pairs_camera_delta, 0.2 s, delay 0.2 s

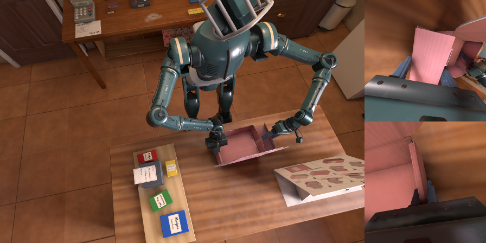R 194 178 1114, 13 74 66, -97 24 -8, 10. L 478 87 1095, -49 50 71, -83 -4 -55, 67. Base. Camera 1984, -2 -39 -92

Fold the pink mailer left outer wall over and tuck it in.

R: position x=+0 y=+6 z=+8 rotation rx=-0.7 ry=+0.1 rz=+0.3 grip=-1 | L: position x=-21 y=-5 z=-17 rotation rx=-9.6 ry=-9.1 rz=+5.8 grip=+38 | base forward=+0 left=+0 turn_left=+0.0
